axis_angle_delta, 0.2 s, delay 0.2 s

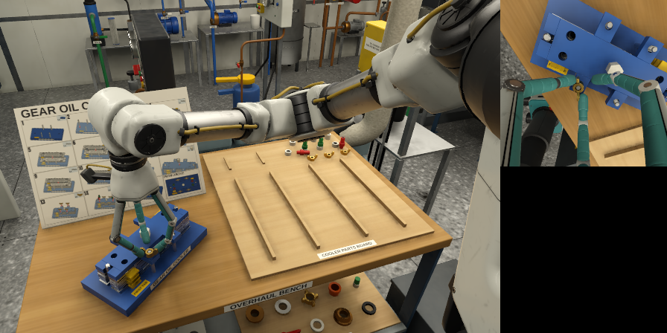R 504 -264 944, 0 1 -100, -48 -88 0, 26, tips 0 -19 199, 17 10 199, -17 9 199. Base. Camera 244 213 1483, 9 -82 -56, -99 -12 1

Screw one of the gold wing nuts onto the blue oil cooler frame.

position: -0.9 -1.2 2.0; rotation: 0.01 0.01 1.00 6.6; gripper: 3.7; thumb: 0.0 -0.5 0.0; index: 0.2 0.1 0.0; middle: -0.7 0.4 0.0
base: 0.0 0.0 0.0
